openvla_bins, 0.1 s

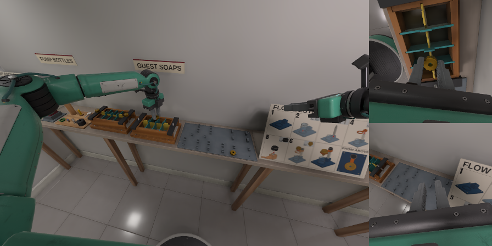R 359 -53 413, -29 -7 96, 94 -22 27, 18. L -158 -40 691, 0 76 65, 53 -55 65, 25. Base. Camera 1350, 0 -76 -65

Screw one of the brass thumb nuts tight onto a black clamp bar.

128 128 128 128 128 128 41 110 125 131 128 119 120 0 128 128 128
